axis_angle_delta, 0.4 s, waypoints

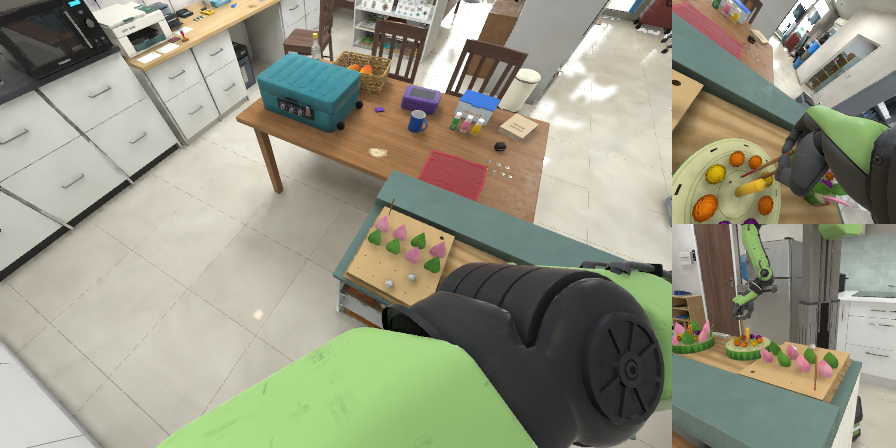R 85 -588 165, -18 -14 -97, 17 -98 11, 0, tips 18 37 106, 19 54 107, 6 43 68, -10 41 60. Base. Head -28 58. Camera 111 -33 897, 47 -25 -85, -47 -88 0

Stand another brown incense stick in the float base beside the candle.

position: 0.0 0.0 -0.4; rotation: -0.04 -0.03 -1.00 0.7; thumb: 0.0 0.1 0.0; index: 0.0 -0.1 0.0; middle: 0.0 0.0 0.1; ring: 0.0 0.0 0.0
base: 0.0 0.0 0.0
